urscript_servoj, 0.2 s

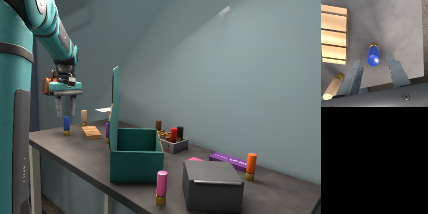R joints -50 7 98 0 74 -38, 483 512 91, -1 0 -100, -100 4 1, 42. Base. Camera -28 -395 329, 75 63 -19, 65 -76 6
servoj([-0.8800, 0.1297, 1.7184, 0.0035, 1.2948, -0.6546])
rq_move(157)
set_base([0.000, 0.000, 0.0000])

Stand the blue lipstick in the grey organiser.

servoj([-0.8794, 0.1365, 1.7500, 0.0036, 1.2549, -0.6557])
set_base([0.000, 0.000, -0.0001])
